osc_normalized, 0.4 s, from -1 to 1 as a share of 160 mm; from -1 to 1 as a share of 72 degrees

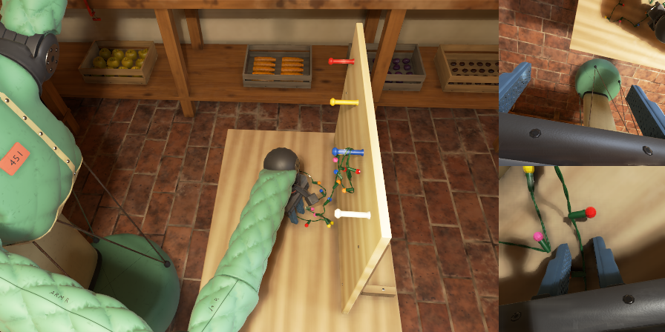R 777 48 836, 23 -12 -97, -47 -88 0, 27. L 656 344 1376, 0 0 -100, 0 -100 0, 110. Camera 745 -472 1777, -10 59 -80, 99 10 -6

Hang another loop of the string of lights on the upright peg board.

[0.002, -0.002, -0.006, 0.000, 0.000, 0.000, 0.51, -0.002, -0.001, 0.001, 0.000, 0.000, 0.000, -1.00]
